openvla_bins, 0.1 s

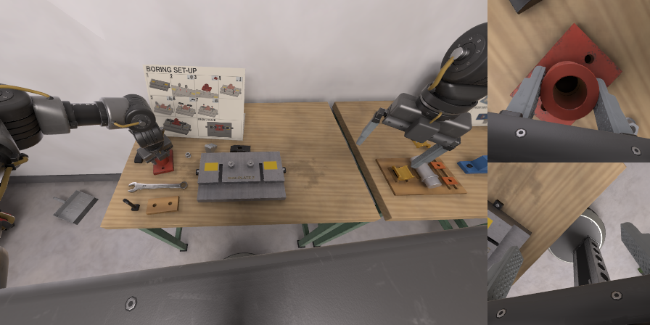R 337 -29 412, 0 55 83, 84 46 -30, 110. L -348 -21 740, -24 33 91, 70 -59 40, 51. Base. Camera 639, 0 -56 -83

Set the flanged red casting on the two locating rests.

128 128 128 128 128 128 255 130 124 121 128 131 132 96 128 128 128
